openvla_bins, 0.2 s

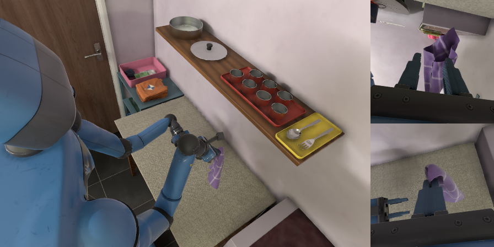R 127 121 906, 52 22 83, 50 70 -50, 2. L 31 158 1131, 52 79 -33, 83 -38 41, 39. Base. Camera 1147, 7 -66 -75

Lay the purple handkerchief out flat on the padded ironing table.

128 128 128 128 128 128 0 149 138 120 125 137 136 107 128 128 128
